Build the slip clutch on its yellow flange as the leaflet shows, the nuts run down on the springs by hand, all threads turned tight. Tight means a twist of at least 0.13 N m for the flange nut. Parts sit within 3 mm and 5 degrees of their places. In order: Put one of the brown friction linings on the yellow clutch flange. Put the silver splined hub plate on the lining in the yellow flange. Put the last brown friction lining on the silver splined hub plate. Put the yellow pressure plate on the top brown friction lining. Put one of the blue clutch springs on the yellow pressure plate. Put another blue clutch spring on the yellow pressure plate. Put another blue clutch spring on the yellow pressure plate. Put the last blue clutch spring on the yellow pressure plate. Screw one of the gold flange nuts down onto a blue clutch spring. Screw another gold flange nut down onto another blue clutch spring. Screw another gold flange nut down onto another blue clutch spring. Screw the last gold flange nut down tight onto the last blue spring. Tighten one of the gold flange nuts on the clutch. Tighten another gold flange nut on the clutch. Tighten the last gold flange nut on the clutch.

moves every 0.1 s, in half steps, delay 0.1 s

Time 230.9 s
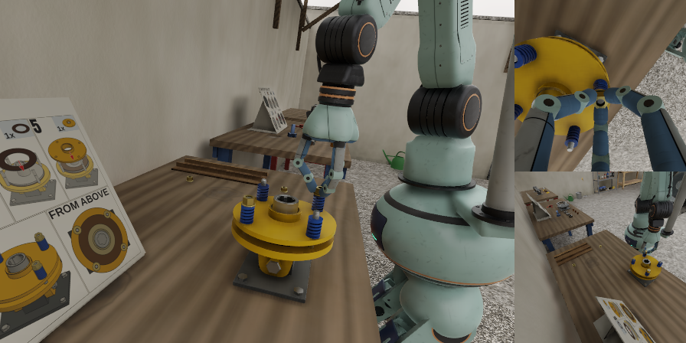C517 R534544382500600500589500454010t500487645i512506646m489507646e579417421

R502498500500612502500
R502498500502612502500
R502498500502612500500
R502498500500610500500
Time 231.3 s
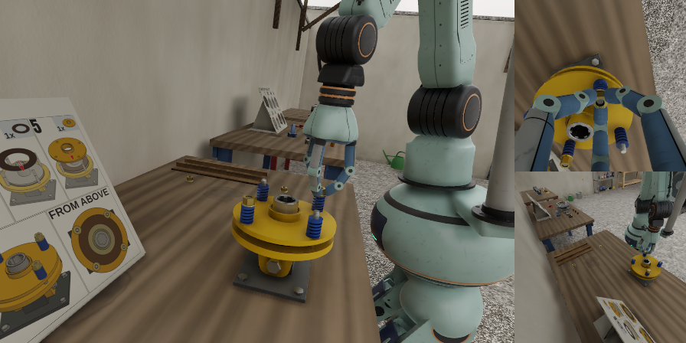C517 R534544382500600500514500401010t500487645i512506646m489507646e579417421

R502498500500612502500
R502498500502612502500
R500498500502610500500
R500498500500610500500
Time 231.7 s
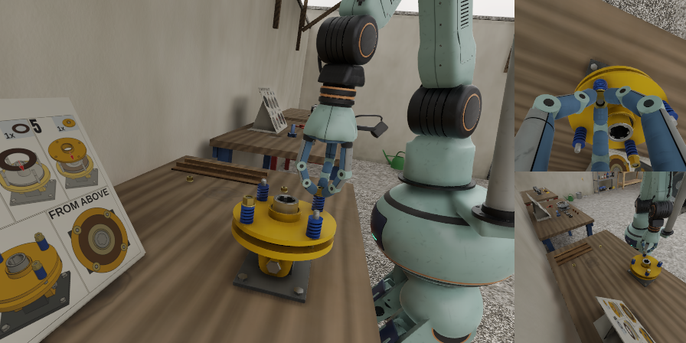C517 R534544382500600500443500418010t500487645i512507646m489507646e579417421

R502498500500612500500
R502498500500612500500
R500498500502610500500
R500498500502612500500
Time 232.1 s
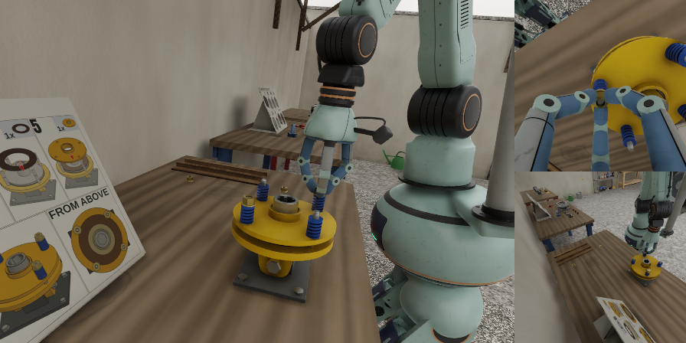C517 R534544382500600500401500488010t500487645i512507646m489507646e579417421

R500498500500612500500
R500498500500614500500
R502498500500612500500
R502498500502612500500
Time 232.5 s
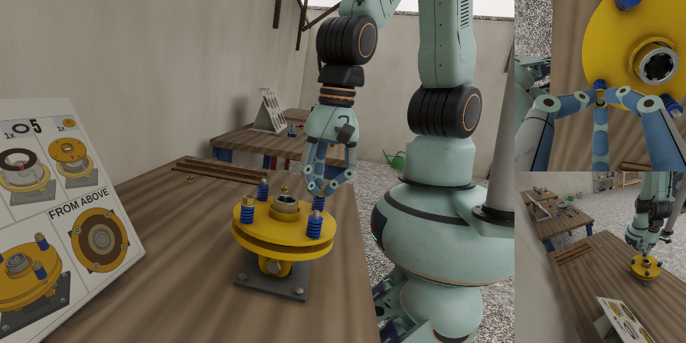C517 R534544382500600500432500574010t500487645i512507646m489507646e579417421

R500498500500586500500
R500498500500540500500
hold
R500498500500502498500
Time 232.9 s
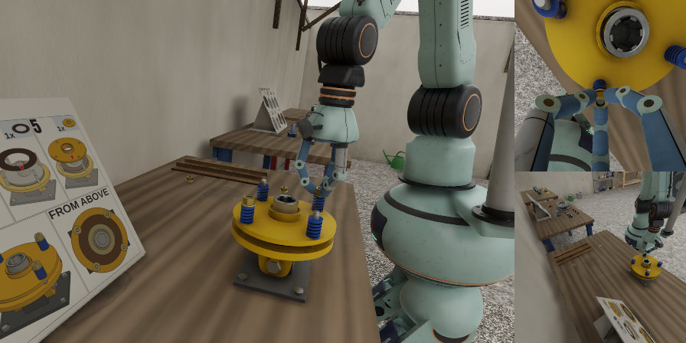C517 R534544382500600500466500594010t500487645i512507646m489507646e579417421

hold
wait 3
R502496500
hold
hold
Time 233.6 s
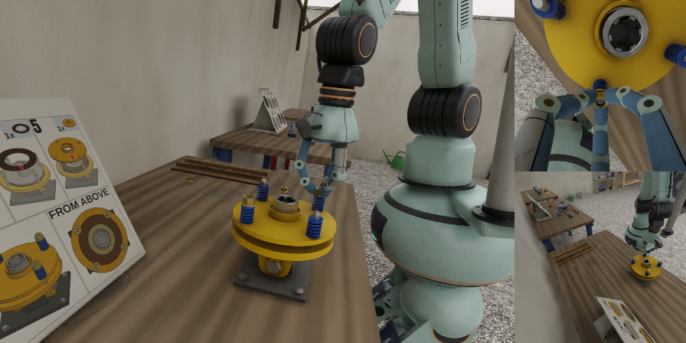C517 R534544382500600500466500594010t500487645i512507646m489507646e579417421

R502496500500536500500
R502496500500566500500
R502496500500548500500
R500496500500518500500
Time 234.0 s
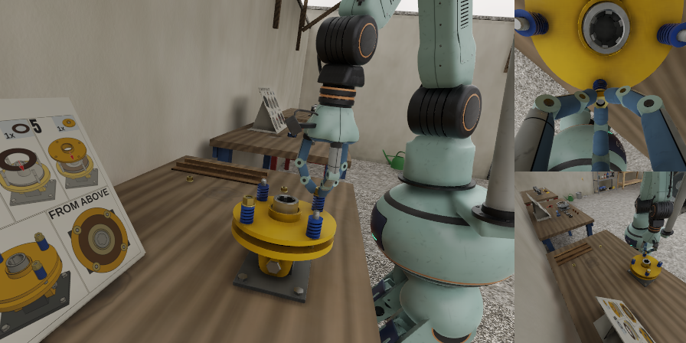C517 R534544382500600500497500600010t500487645i512507646m489507646e579417421

hold
hold
hold
Rt500529480i462480464
R502494500
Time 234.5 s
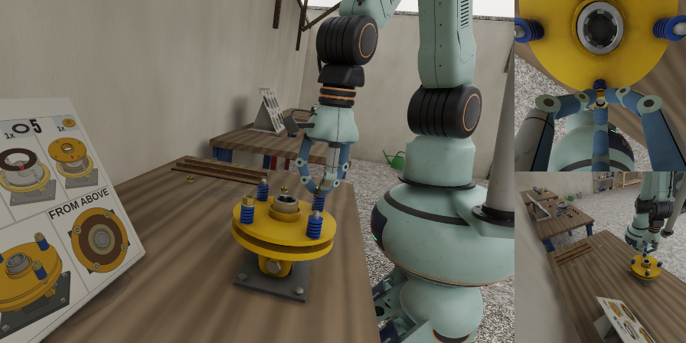C517 R534544382500600501498499600010t500487645i512507646m489507646e579417421

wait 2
Rt500516491i478488485m521487485
Rt500501500i499500500m501500500
Rt500498500i502501500m498501500
Rt500496500i503502500m496502500
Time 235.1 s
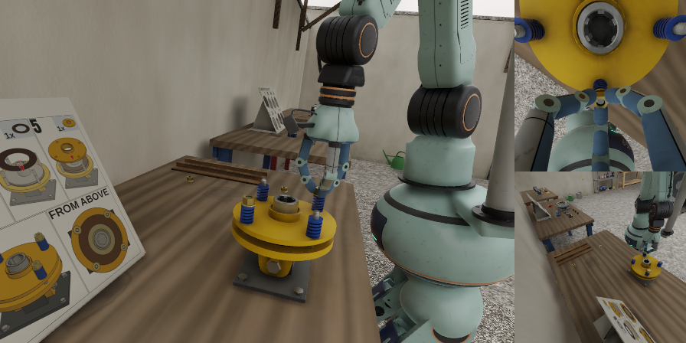C517 R534544382500600500498500600013t500486646i513508647m488508647e579417421

Rt500496499i503501499
hold
Rt500499500
Rt500499501i501501500m498501500
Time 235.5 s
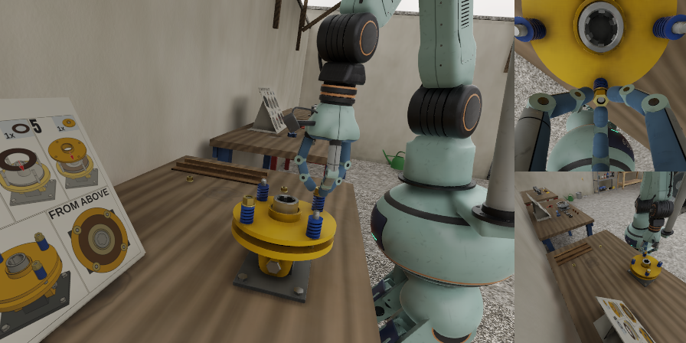C517 R534544382500600500498500600020t500482645i516509646m485510646e580417421

R500500500500476500500t500499501i501501500
R500500500500430498500t500498501m498500500
R500500500500400498500
R500500500498390500500
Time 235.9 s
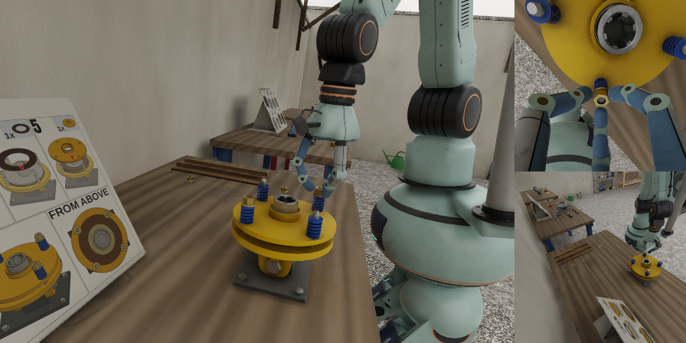C517 R534544382500600500455500589023t500480646i517510646m483510646e579417421

R500500500498390500500
R500500500500390498500
R500500500500392498500
R500500500500390500500
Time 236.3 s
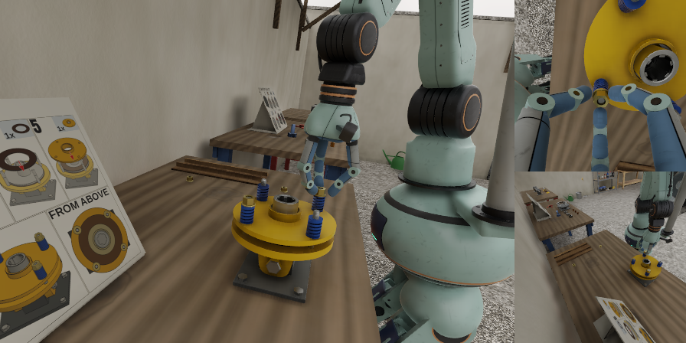C517 R534544382500600500404500527024t500480647i517510646m483510646e580417421

R500500500500390500500
R500500500500388500500
R498500500500390498500
R500500500500392498500
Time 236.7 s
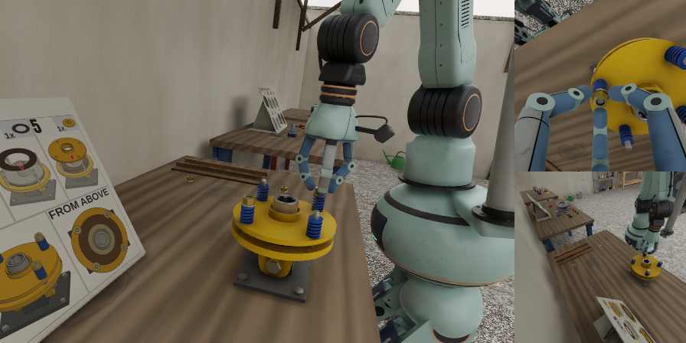C517 R534544382500600500421500438024t500480647i517510646m483510646e580417421

R500500500500390500500
R500500500500388500500
R500500500500388498500
R500500500500390498500
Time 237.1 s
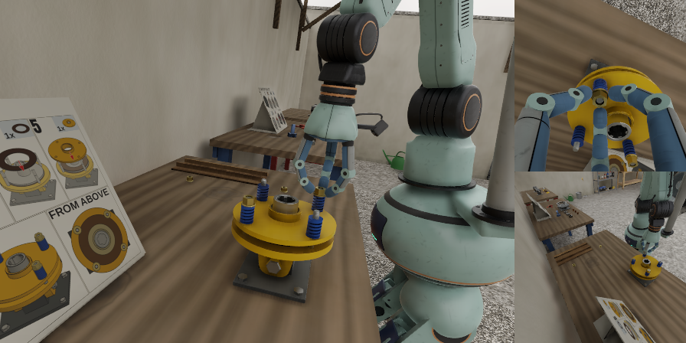C517 R534544382500600500484500401024t500480647i517510646m483510646e579417421

R500500500500390500500
R500500500498390500500
R500500500500392500500
R500500500500390500500
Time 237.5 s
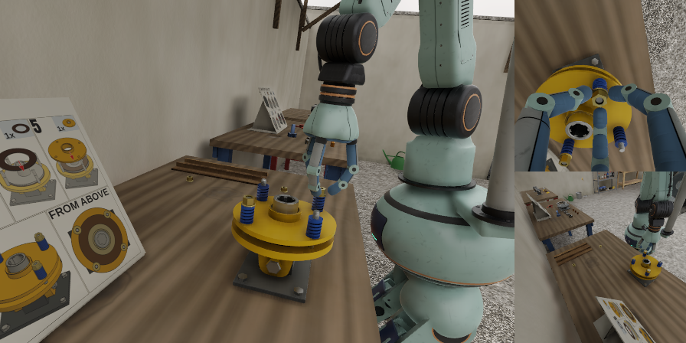C517 R534544382500600500562500421024t500480647i517510646m483510646e580417421

R500500500500414498500
R500500500500460500500
R500500500
hold
